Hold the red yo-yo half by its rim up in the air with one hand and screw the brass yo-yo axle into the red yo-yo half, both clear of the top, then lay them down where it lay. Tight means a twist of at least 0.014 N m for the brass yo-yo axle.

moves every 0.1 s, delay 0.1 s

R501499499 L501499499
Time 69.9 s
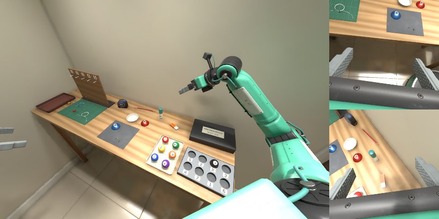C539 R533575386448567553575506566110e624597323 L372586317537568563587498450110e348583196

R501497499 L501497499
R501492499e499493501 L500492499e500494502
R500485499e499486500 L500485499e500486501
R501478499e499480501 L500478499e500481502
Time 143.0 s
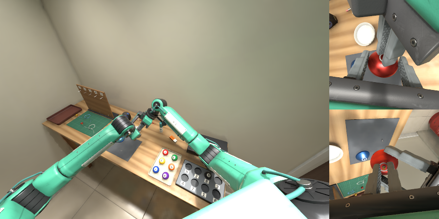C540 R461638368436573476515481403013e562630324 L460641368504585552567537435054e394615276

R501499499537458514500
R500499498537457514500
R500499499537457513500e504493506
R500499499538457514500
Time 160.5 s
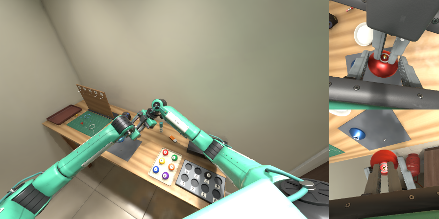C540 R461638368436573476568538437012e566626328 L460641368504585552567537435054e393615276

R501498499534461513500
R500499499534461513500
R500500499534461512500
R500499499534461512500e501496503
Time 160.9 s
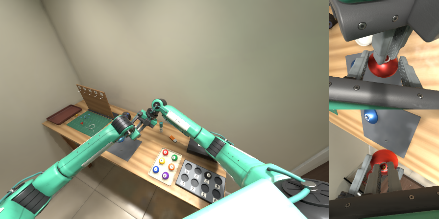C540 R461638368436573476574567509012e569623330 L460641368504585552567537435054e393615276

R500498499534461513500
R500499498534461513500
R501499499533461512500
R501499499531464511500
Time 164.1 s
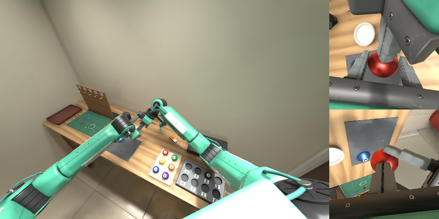C540 R461638368436573476489460409002e561631324 L460641368504585552567537435054e393615276

hold
R500499498500500500500
hold
R500499499500500500510
hold
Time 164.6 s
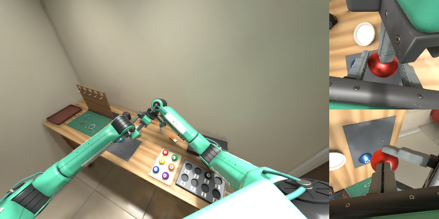C540 R461638368436573476488460409006e561631324 L460641368504585552567537435054e393615276

hold
hold
R500499499515484505500
R500499499526470510500
R501499499519478507500
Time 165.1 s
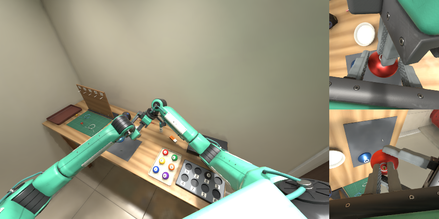C540 R461638368436573476498468405012e562630324 L460641368504585552567537435054e394615276

R500499499507492502500
R500498499
hold
R500499499500501500488
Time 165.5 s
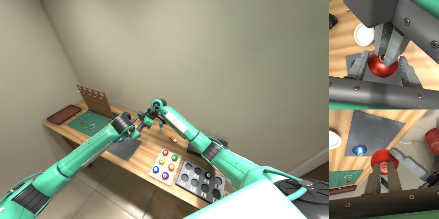C540 R461638368437573476519485403012e563629325 L460641368504585552567537435054e393615276

R500499499
hold
hold
R500499499499501500500
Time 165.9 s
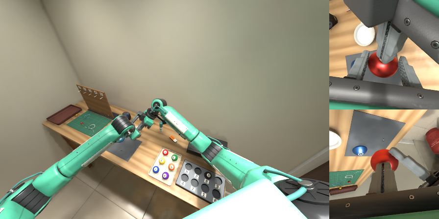C540 R461638368436573476519485403003e563629325 L460641368504585553567537435054e393615275

R500499499496505499500
R500499499492509497500e494503497
R500499499490511496500
R500499498490511496500
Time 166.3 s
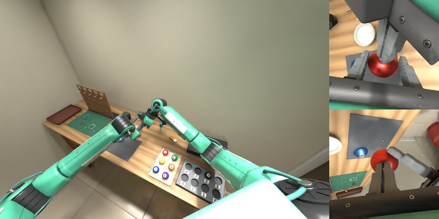C540 R461638368436573475507474404003e562630324 L460641368504585552567537435054e393615276

R500499499492510497500
R500499499493509498500
R500499499495507498500
R500499499496505498500
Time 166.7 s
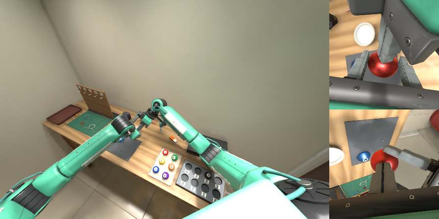C540 R461638368436573476493464407002e561631324 L460641368504585552567537435054e393615276

R500499499496504499500
R500499499497503499500
hold
R500499498500501500500
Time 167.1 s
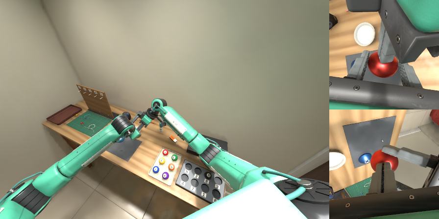C540 R461638368437573475489460409002e561631324 L460641368504585552567537435054e393615276

hold
hold
R500499499
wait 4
R500499499500500500510
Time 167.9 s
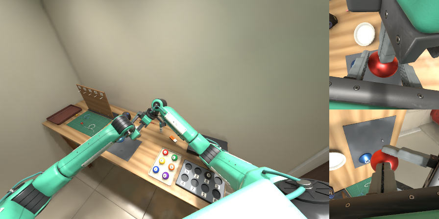C540 R461638368436573476488460409002e561631323 L460641368504585552567537435054e393615276

hold
hold
hold
R500499499500500500488
hold
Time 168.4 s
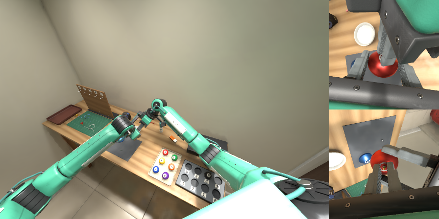C540 R461638368436573476488460409012e561631323 L460641368504585552567537435054e394615276

hold
hold
hold
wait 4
R500499499500500500510
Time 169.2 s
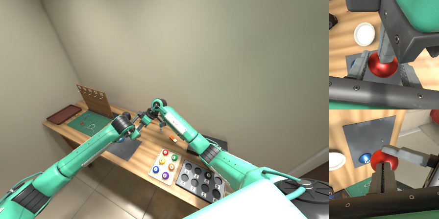C540 R461638368436573476488459409003e561631323 L460641368504585553567537435054e393615276

R500499499500500500507
hold
hold
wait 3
R500499499507492503500
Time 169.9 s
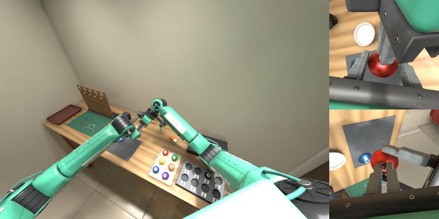C540 R461638368436573476488459409009e561631323 L460641368504585552567537435054e394615276

R500499499521476508500
R501499499532464511500
R501499499536459513500
R501499499536458513500
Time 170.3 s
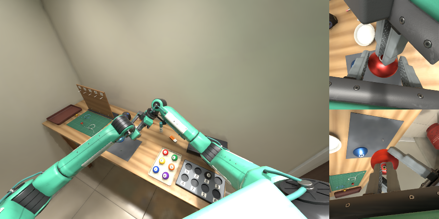C540 R461638368436573476529493405009e564628326 L460641368504585552567537435054e393615276

R500499500529467511500
R500498499515483506500
R500498499
hold
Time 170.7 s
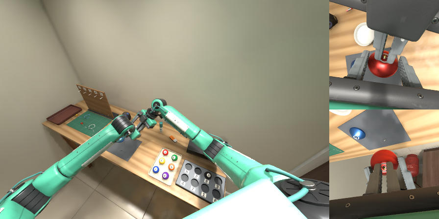C540 R461638368436573476561529426009e566626328 L460641368504585552567537435054e393615275

hold
hold
R500499499500500500491
hold
hold
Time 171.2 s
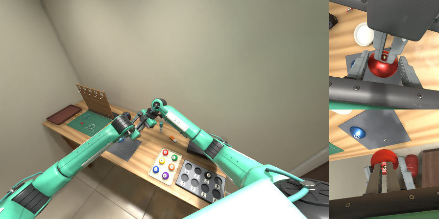C540 R461638368436573476561528426003e566626328 L460641368504585552567537435054e393615276

hold
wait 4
R500499499498502499500
R500499499495507498500
R500499499492510497500
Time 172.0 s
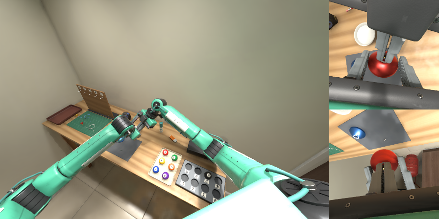C540 R461638368437573475560526424003e566626328 L460641368504585552567537435054e393615276

R500499499492510497500
R500499499504496501500
hold
hold
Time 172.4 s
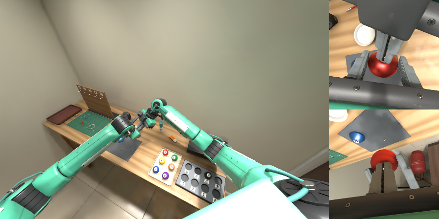C540 R461638368437574476558524422002e566626328 L460641368504585552567537435054e394615276

hold
hold
R500499499500500500510
R500499499500500500507
hold
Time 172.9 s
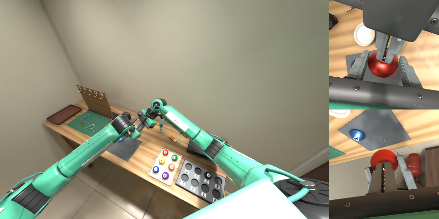C540 R461638368437574476558524422011e566626328 L460641368504585552567537435054e393615276

hold
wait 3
R500499499501499500500
hold
R500499499501499500500
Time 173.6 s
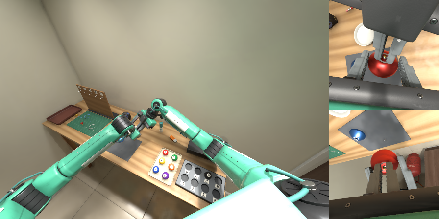C540 R461638368437574476559525423009e566626328 L460641368504585552567537435054e393615276

hold
R501499498
hold
hold
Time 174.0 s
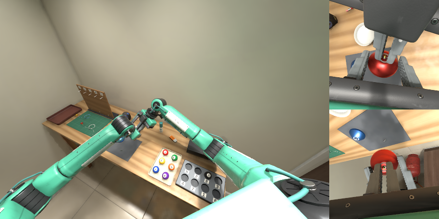C540 R461638368437574476559525423009e566626328 L460641368504585552567537435054e393615276

hold
R500499499500500500491
hold
hold
hold
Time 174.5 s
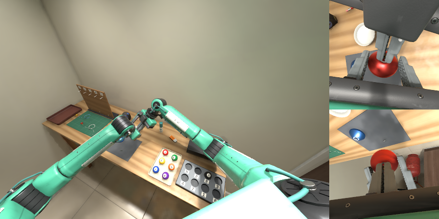C540 R461638368437574476559525423002e566626328 L460641368504585552567537435054e393615276

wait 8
R500499499499502500500
R500499499496505499500
R500499499494507498500
R500499499494506498500
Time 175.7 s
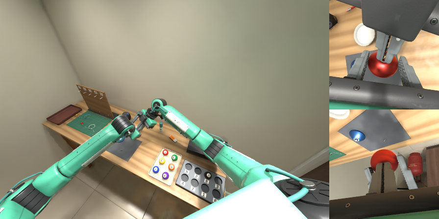C540 R461638368437574476554520418002e566626328 L460641368504585552567537435054e393615276

R500499499496504499500
R500499499502498501500
hold
hold
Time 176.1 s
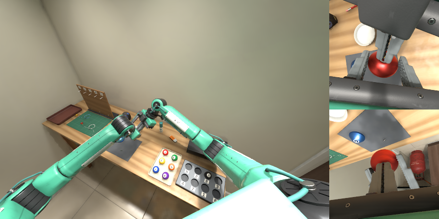C540 R461638368436573476554520418002e566626328 L460641368504585552567537435054e393615276

hold
hold
R500499499500500500510
R500499499500500500507
hold
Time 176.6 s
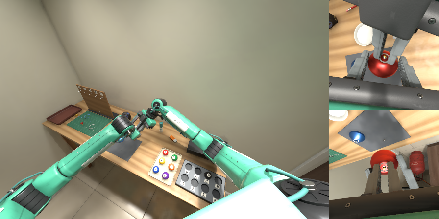C540 R461638368437573476554520418009e566626328 L460641368504585552567537435054e393615276

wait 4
R500499499501500500511
hold
hold
hold
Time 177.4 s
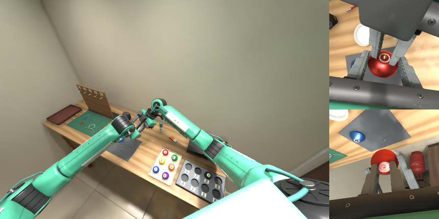C540 R461638368436573476554520418020e566626328 L460641368504585552567537435054e393615276

R501498499
R502497499
R504494500
R507491501
R511487503 L499500498
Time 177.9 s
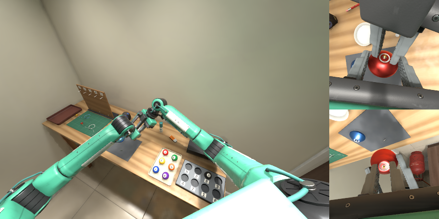C540 R462637368437573476554520418020e567626328 L460641368504585552567537435054e394615276

R515482504 L497503498
R517479505 L496508500501500498500
R517480505 L497514504503500494500
R513484503 L503520512507500486500
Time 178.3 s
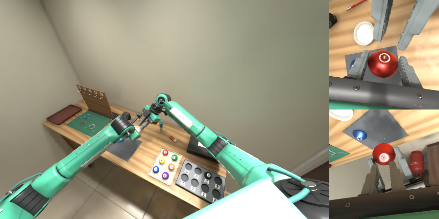C540 R468629371436573476554520418020e572623330 L459644368506584553568536436054e392617273

R509489502 L511525522510500478500
R504493501 L518528530512501472500
L524528534512502468500
L523527531511502469500
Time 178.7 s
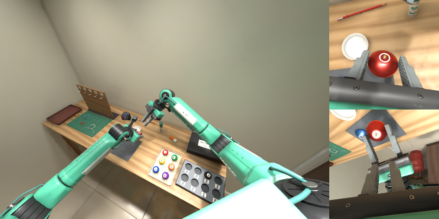C540 R472625372436573476554520418020e573621331 L465655379533570564576520439054e398628266

L518527525509502475500
R501499498 L511524517506501483500
L505521508503500491500
L502516502
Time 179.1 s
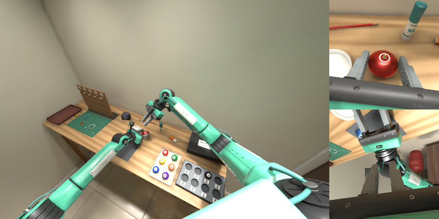C540 R472625372436573476554520418020e573621331 L471667389554548569578501438054e404631266

L501511499
L501505499
hold
R499499499 L500499499
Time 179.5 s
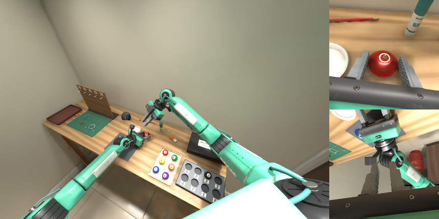C540 R472625372436573476554520418020e573621331 L471672389554548569579500438054e405632266

hold
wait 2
L500500498
hold
L500500499
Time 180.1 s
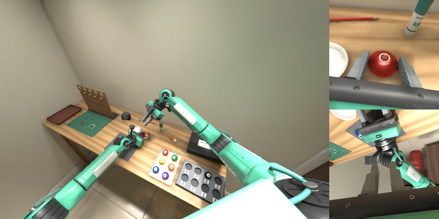C540 R472625372436573476554520418020e573621331 L471672389554548569578500438054e405632266

L500500499
L501501499
hold
L500502498
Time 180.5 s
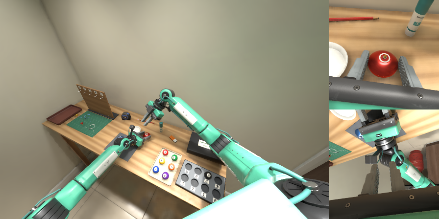C540 R472625372436573476554520418020e573621331 L472672390554547569579501438054e406632267

hold
L500499499500500500500
hold
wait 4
L500499498500500500522
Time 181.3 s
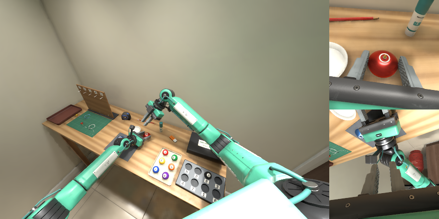C540 R472625372436573476554520418020e573621331 L471672390554547569579501438054e406632267

hold
hold
hold
L500498499
L500495498
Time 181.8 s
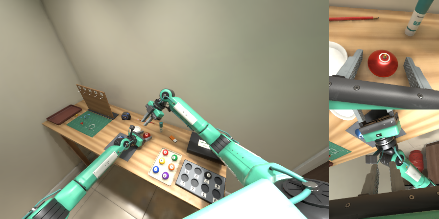C540 R472625372436573476554520418020e573621331 L471672389554547569579501438076e405632266

L499492498
L498487496
L497480495
L494472491
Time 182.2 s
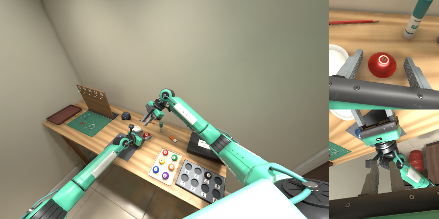C540 R472625372436573476554520418020e573621331 L471669388554547569579501438076e404632266

L491466488
L489464486
L488467486
L491475488
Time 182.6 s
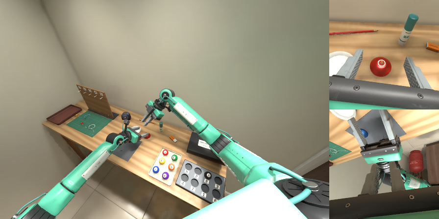C540 R472625372436573476554520418020e573621331 L466653383554547569579501438076e395629261

L495483491
L498491495
hold
L500499499
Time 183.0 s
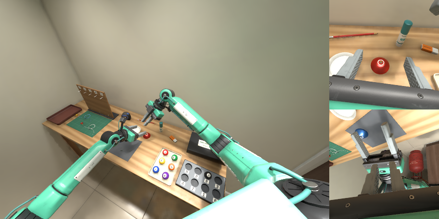C540 R472625372436573476554520418020e573621331 L465649381554547569579500438076e393629260

hold
hold
hold
hold
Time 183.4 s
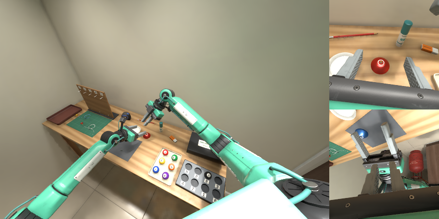C540 R472625372436573476554520418020e573621331 L465649381555547569578500438076e393629260

hold
hold
hold
hold
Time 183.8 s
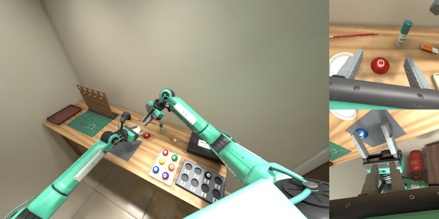C540 R472625372436573476554520418020e573621331 L465649381555547569578500438076e393629260

done
